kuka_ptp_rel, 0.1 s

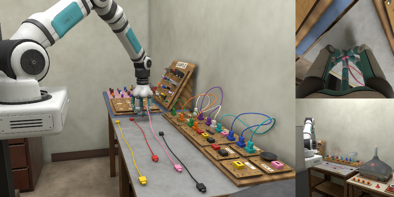R joints -43 46 89 0 45 137, 498 406 37, 0 1 -100, -7 -100 0, 9, tips 0 -8 141, 15 1 140, 6 13 141, -7 13 141, -14 1 140. Torso joints 622. Base. Camera 237 -723 373, 24 95 -22, 97 -25 0

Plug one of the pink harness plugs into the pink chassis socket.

PTP_REL {A1 -0.04, A2 -0.95, A3 0.19, A4 -0.01, A5 0.75, A6 0.04}
GRIP(0.0)
SET_thumb({thumb_x 0.0, thumb_y -25.1, thumb_z 25.8})
SET_index({index_x 8.9, index_y -1.3, index_z 7.7})
SET_middle({middle_x 4.1, middle_y 8.3, middle_z 9.3})
SET_ring({ring_x -4.2, ring_y 8.1, ring_z 9.3})
SET_little({little_x -10.0, little_y -0.6, little_z 8.6})
